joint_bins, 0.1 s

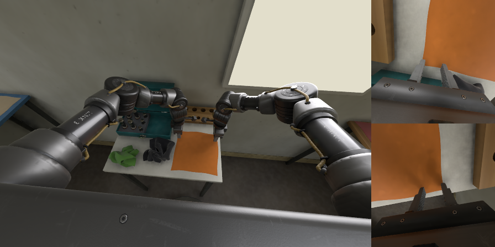R joints 77 10 -119 70 -57 -2 63, 542 -138 25, 0 0 -100, 100 -1 0, 40. L joints 74 2 -114 62 -61 -2 62, 546 80 26, 0 0 -100, -100 0 0, 40. Torso joints 875. Base. Head 5 55. Camera 122 6 740, 57 5 -82, 9 -100 0

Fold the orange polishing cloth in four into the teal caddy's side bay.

128 128 128 128 128 128 128 93 128 128 128 128 128 128 128 93 128 128 128 128 128 128
